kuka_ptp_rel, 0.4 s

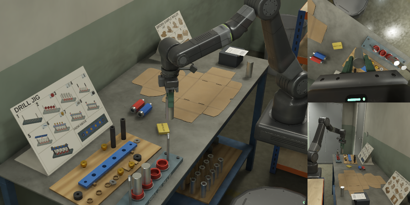R joints -53 38 68 0 74 18, 449 405 250, 0 0 -100, -58 82 0, 33. Torso joints 490. Base. Camera -193 1710 1147, 41 -75 -53, -88 -48 0

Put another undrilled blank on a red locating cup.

PTP_REL {A1 -6.78, A2 7.53, A3 -11.30, A4 0.03, A5 3.73, A6 4.35}
GRIP(20.5)
